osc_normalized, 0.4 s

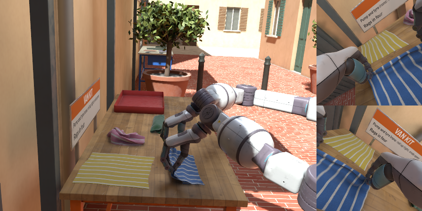R 886 -156 914, 9 0 -100, 100 1 9, 0, tips 22 51 152, 30 69 154, 6 66 153. L 888 80 914, 10 1 -100, -100 0 -10, 0, tips 22 -52 152, 30 -70 155, 6 -66 153. Base. Camera 963 1219 1459, -1 -97 -26, -100 -1 4

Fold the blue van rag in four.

[0.114, 0.001, -0.114, 0.002, 0.039, 0.001, 1.00, 0.000, 0.000, 0.000, 0.000, 0.000, 0.000, 0.000, 0.000, 0.000, 0.120, -0.002, -0.114, 0.008, 0.046, 0.000, 1.00, 0.000, 0.000, 0.000, 0.000, 0.000, 0.000, 0.000, 0.000, 0.000, 0.000, 0.000, 0.000]
